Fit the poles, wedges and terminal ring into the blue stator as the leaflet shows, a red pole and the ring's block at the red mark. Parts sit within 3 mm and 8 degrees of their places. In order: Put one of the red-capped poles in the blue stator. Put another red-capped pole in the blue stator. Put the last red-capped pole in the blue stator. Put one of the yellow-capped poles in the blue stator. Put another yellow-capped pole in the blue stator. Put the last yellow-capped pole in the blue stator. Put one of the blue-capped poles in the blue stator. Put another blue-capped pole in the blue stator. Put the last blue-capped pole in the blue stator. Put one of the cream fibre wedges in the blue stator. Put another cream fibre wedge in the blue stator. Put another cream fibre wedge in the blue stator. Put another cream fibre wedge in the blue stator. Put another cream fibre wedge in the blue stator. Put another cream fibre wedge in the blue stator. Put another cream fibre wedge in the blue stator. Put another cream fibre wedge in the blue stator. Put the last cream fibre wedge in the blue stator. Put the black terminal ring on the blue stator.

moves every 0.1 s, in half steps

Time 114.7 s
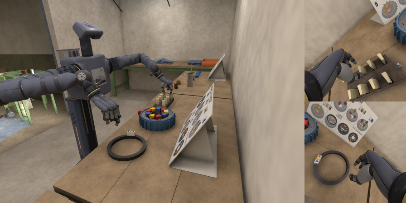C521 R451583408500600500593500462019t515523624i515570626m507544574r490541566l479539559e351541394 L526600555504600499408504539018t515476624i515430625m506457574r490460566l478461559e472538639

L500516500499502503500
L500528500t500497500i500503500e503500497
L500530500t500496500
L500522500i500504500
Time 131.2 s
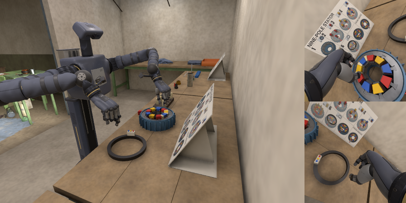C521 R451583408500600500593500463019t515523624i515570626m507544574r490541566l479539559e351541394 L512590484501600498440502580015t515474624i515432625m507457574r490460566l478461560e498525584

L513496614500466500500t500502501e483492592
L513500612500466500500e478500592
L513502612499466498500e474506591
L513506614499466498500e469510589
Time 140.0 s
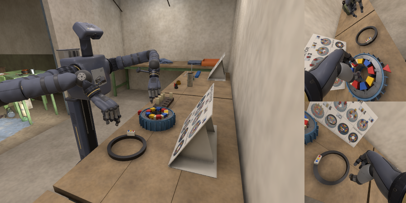C521 R452583408500600500593500463019t515523624i515570626m507544574r490541566l479539559e351542394 L495585486500600501505499600016t515475624i515431625m507457574r490460566l478461560e498528585

L474462610498472501500t500502500i500499500
L474462610500474500500
L474462610500474500500
L474462610501472502500
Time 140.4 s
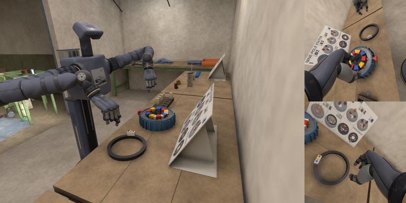C521 R451583408500600500593500463019t515523624i515570626m507544574r490541566l479539559e351542394 L490576510501600499484501599017t515476624i515430625m507457574r490460566l478461560e490523611

L475462612501472502500e434498609
L479468613503470501500
L488474614503466501500
L506486616500462500500
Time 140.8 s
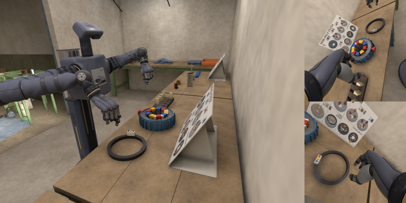C521 R451583408500600500593500463019t515523624i515570626m507544574r490541566l479539559e351542394 L486570534501600499461502592018t515476624i515430625m507457574r490460566l478461560e474526635

L522500615500460500500
L541520609500456500500
L557534599500454500500
L570546586502454499500
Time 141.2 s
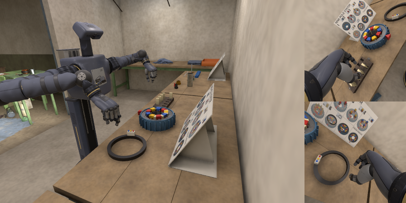C521 R451583408500600500593500462019t515523624i515570626m507544574r490541566l479539559e351542394 L494573554502600497436503577018t515476624i515430625m507457574r490460566l478461560e456540650

L578554575502456499500
L583560569500458500500
L584562566500458500500
L573566560501462497500
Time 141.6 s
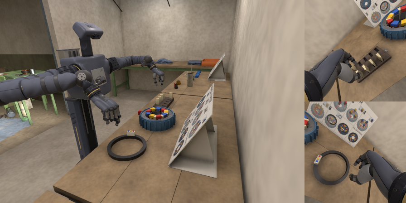C521 R451583408500600500593500462019t515523624i515570626m507544574r490541566l479539559e351542394 L513587571502600497413503550018t515476624i515430625m507457574r490460566l478461560e449545653

L559570548501470497500
L538564529502480499500
L518552515
L506530506
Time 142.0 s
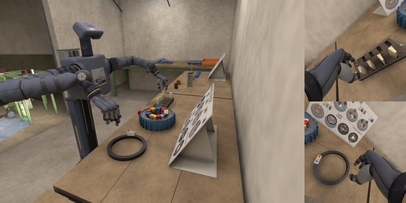C521 R452583408500600500593500462019t515523624i515570626m507544574r490541566l479539559e351542394 L519599576503600498408503539018t515476624i515430625m507457574r490460566l478461560e450545653

hold
hold
hold
L500516500500498500500
L500532500t500496500i500503500
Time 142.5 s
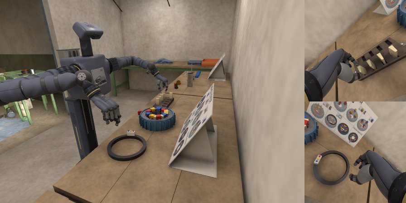C521 R451583408500600500593500462019t515523624i515570626m507544574r490541566l479539559e351542394 L519601576503600498408504539018t515476624i515430625m507457574r490460566l478461560e450545653

L502532499i500504500
L500524500t500496500i500504500
L500512500t500497500i500504500
Lt500501500i500501500
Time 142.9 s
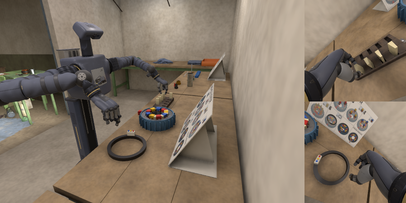C521 R452583408500600500593500462019t515523624i515570626m507544574r490541566l479539559e351542394 L519606576503600498408504539012t515472624i515433625m507457574r490460566l478461560e451545653

Lt500495499i500506499m500500499r500500499l501500499
Lt501489497i501511497m500500497r500500497l501500497
L500496500t501485496i502513496
L500474500m500500497r500500497l501500497
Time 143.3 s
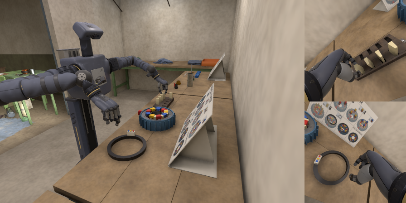C521 R452583408500600500593500462019t515523624i515570626m507544574r490541566l479539559e351542394 L519606576503600498408503539010t515471624i515436625m507457572r490460564l479461557e451545653

L500446500t501486496i502514496m500500497r500500497l501499497
L497418497500502500500i502514496m500500497
L490402491500510500500m500500497r500500497l500500498
L471412470500530500500m500500497l500500498
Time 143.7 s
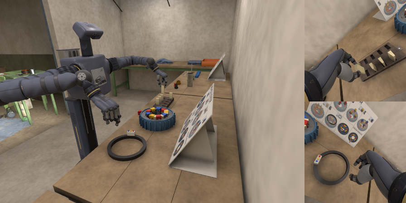C521 R451583408500600500593500462019t515523624i515570626m507544574r490541566l479539559e351541394 L519590575503600498409504541010t515471624i516435625m507457568r490460560l479460554e449545653

L451436449500552500500m500500497r500499497l500500498
L438464437500566500500
L434484430500572500500m500499497r500499498l500499499
L436494425500572500500
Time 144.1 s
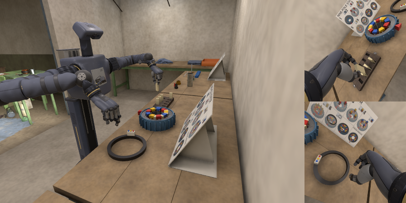C521 R451583408500600500593500462019t515523624i515570626m507544574r490541566l479539559e351542394 L504580561503600497442504581010t515471624i516435625m507456564r490459557l479460552e452543652

L440496417500572500500
L447498406501574502500m500499499r499499499l500499499e574466456
L455500393499574503500e593458437
L468500382499570503500e604454416
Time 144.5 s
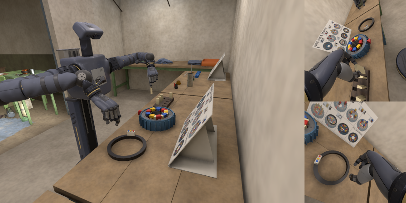C521 R451583408500600500593500462019t515523624i515570626m507544574r490541566l479539559e351541394 L494579543501600497486504599011t515471624i516435625m507455563r490458556l478459551e467537643

L477504377499564503500
L488506373498558501500
L497508372498554501500
L500508371500552500500e578494357
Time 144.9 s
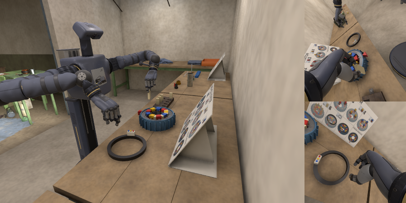C521 R452583408500600500593500462019t515523624i515570626m507544574r490541566l479539559e351541394 L491580512498600497535504593011t515471624i516435625m507455563r490458556l478459551e489531617

L500506371500550500500e563502350
L501506373498550501500e547514347
L500506375498550501500e530518346
L500506382499546498500e514522347
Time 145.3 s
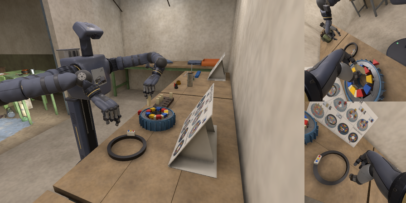C521 R452583408500600500593500462019t515523624i515570626m507544574r490541566l479539559e351541394 L491581488497600498564504577011t515471624i516435625m507455563r490458556l478459551e499533584

L500510394499542498500e498522359
L501524428497528499500e494524401
L500532462497514499500e494520451
L502524489
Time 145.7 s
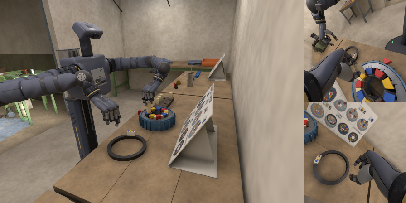C521 R451583408500600500593500462019t515523624i515570626m507544574r490541566l479539559e351542394 L491586471497600498580504560011t515471624i516435625m507455563r490458556l478459551e498538561

L502506499500502500500
L501500502500500500500
hold
hold
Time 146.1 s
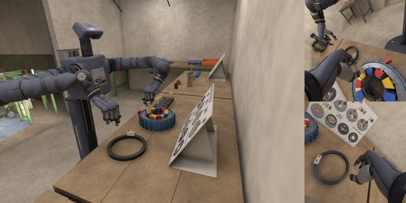C521 R451583408500600500593500462019t515523624i515570626m507544574r490541566l479539559e351542394 L491587471497600498580504560011t515471624i516435625m507455563r490458556l478459551e498538561

L501502502500498500500
L499502503500496500500
L499506503
L500510500
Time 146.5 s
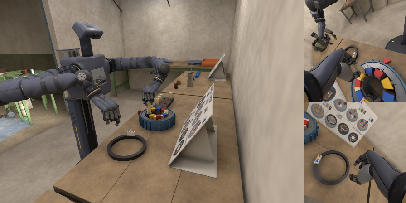C521 R451583408500600500593500462019t515523624i515570626m507544574r490541566l479539559e351542394 L491588472497600498579504561011t515471624i516435625m507455563r490458556l478459551e499539561

L500512500
L500510500
L500510500t503486496r500499499
L500510500
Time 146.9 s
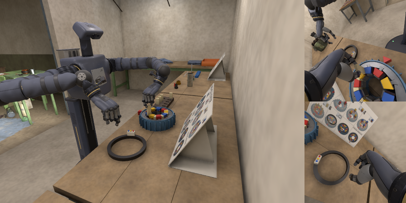C521 R451583408500600500593500462019t515523624i515570626m507544574r490541566l479539559e351542394 L491590472497600498579504561011t516471624i516435625m507455563r490457556l478459551e499540561

L500510500
L500512500
L500512500
L500510500
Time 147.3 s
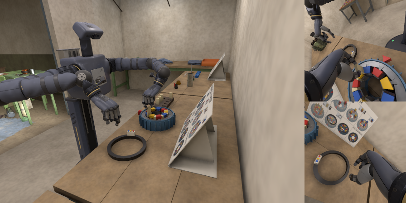C521 R452583408500600500593500462019t515523624i515570626m507544574r490541566l479539559e351542394 L491593472497600498579504561011t516471624i516435625m507455563r490457556l478459551e499542561

L500510500
L500510500t501486496
L500506500
hold
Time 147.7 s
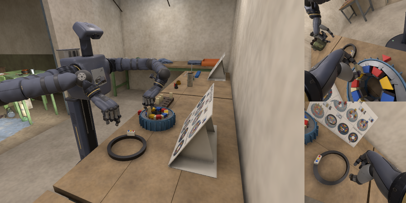C521 R452583408500600500593500462019t515523624i515570626m507544574r490541566l479539559e351542394 L491594472497600498579504561011t516471624i516435625m507455563r490457556l478459551e499543561

hold
L498516501
L498532501e500510500
L500540500
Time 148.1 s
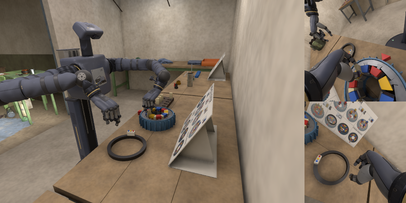C521 R452583408500600500593500462019t515523624i515570626m507544574r490541566l479539559e351541394 L491599472497600498579504561011t516471624i516435625m507455563r490457556l478459551e499544561

L499538498
L500532500
L500522500t500489497i501511497
L498514501t500496499i500503499
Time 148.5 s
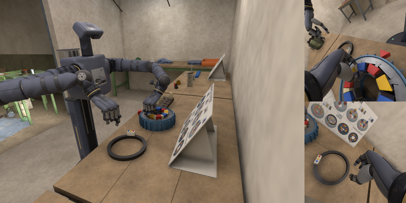C521 R452583408500600500593500462019t515523624i515570626m507544574r490541566l479539559e351541394 L491605472497600498579504561011t515471624i515435625m507455563r490457556l478459551e498548561

Lt501501500i500499500
Lt501502500i501498500
Lt501503500i501497500
Lt501503500i500496500
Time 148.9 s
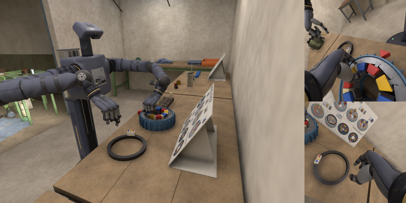C521 R452583408500600500593500462019t515523624i515570626m507544574r490541566l479539559e351541394 L491605471497600498579504561016t516475624i516432625m507455563r490457556l478459551e498548561

hold
Lm500500501r500500501l500500501
Lt500501500i500499500m500501505r500502504l500501503
L500498500t499501500m500502507r500501503l501503504
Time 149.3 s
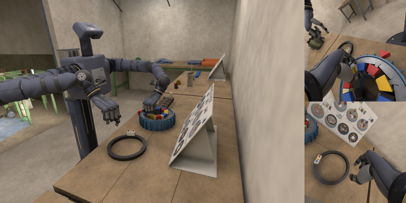C521 R451583408500600500593500462019t515523624i515570626m507544574r490541566l479539559e351541394 L491605471497600498579504561019t516476624i516430625m507456566r490459558l478459553e498548561

L500492500t499501500m500502508r500502506l501502505
L500472500i499499500m499500506l500501503
L502452506500496500500i499500500m499499505r500501506l500500505
Re500502500 L513438532500482500500t500495499i500504499m500499502r500500503l500500503e508456548
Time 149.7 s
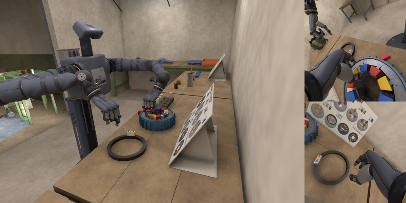C521 R452583408500600500593500462019t515523624i515570626m507544574r490541566l479539559e351541394 L491599472497600498578504562019t515477624i515429625m506457573r490460564l478461557e499545562

L526440563500466500500t500499500i500501500m500500501r500500502e509448590
L539460590500450500500t500497500i500504500
L545482607500440500500t500493499i501508499m500500497r500499498l501499498
L547492613500436500500t500501500i500499500m500500501r500500501l501500500e480476640
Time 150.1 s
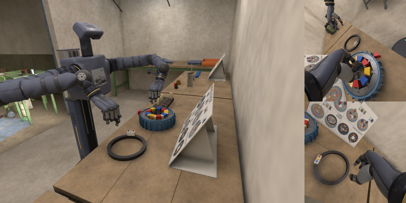C521 R452583408500600500593500463019t515523624i515570626m507544574r490541566l479539559e351542394 L500590493498600497547504588010t515471623i516435625m506456572r490459565l479461558e499537587

L546494611500436500500m500500501r500500501e466474636
L546496609500436500500i499495501e457478622
L546498611500436500500l500500501e448484615
L546498611500438500500t500501501e443488604
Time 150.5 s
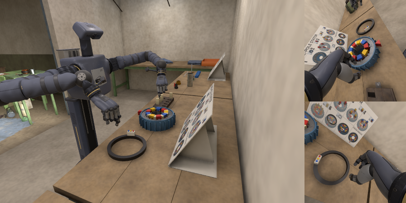C521 R451583408500600500593500462019t515523624i515570626m507544574r490541566l479539559e351542394 L510590517500600496500504600017t515476624i515430626m506457574r490460566l479461559e490532615

L546498611501438502500
L546500611501436502500
L548502610502436499500
L546504611502436499500
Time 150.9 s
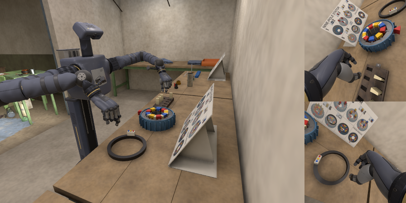C521 R451583408500600500593500462019t515523624i515570626m507544574r490541566l479539559e351542394 L521590541502600496454504589018t515476625i515430626m506457574r490460566l479461560e476534634

L546504611500436500500
L548506610500436500500
L548508610503436501500
L546518603503442501500
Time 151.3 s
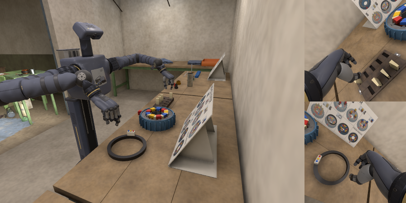C521 R451583408500600500593500462019t515523624i515570626m507544574r490541566l479539559e351542394 L530591562503600497422504562018t515476625i515430626m506457574r490460566l479461560e464539645

L539528588502448499500
L526538557502466499500
L511540526502486499500
L504528507502496499500
